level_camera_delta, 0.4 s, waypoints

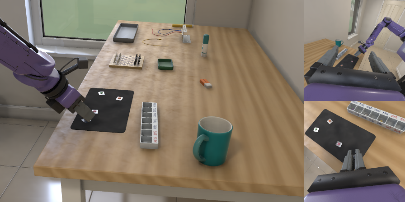R -150 459 811, 48 78 40, 64 0 -77, 10. L -217 198 1160, 34 7 -94, -94 2 -34, 94. Camera 499, 2 45 89, 100 -6 0

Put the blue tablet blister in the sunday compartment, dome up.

R605487443501546498498 L500500500
